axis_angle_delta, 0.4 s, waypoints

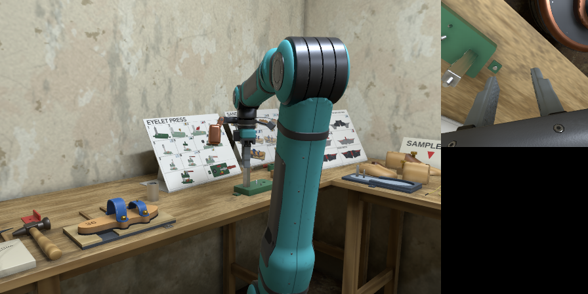R 289 -320 129, 0 1 -100, -53 85 0, 40. Camera -189 782 386, 46 -87 -17, -89 -46 0

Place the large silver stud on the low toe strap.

position: -5.9 -8.7 -2.0; rotation: -0.01 0.02 -1.00 34.0
